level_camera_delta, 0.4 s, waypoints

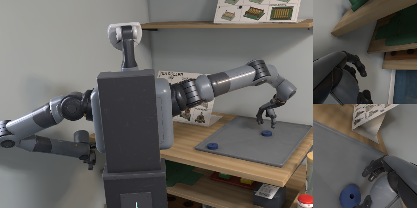R 518 667 1768, -2 100 -2, -50 1 86, 66, tips 16 6 123, 27 88 124, 6 88 124, -13 41 67. L -376 807 1675, 0 100 0, 10 0 -100, 16, tips 18 -24 107, 26 -69 109, 6 -44 75, -13 -40 67. Base. Camera 1530, -2 29 96, 100 7 0

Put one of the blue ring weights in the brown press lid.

R506509498501501500500t500500500i500500500m500500500r500500500 L500500500500500500501t500500500i500501500m500500499r500500500 B500500500
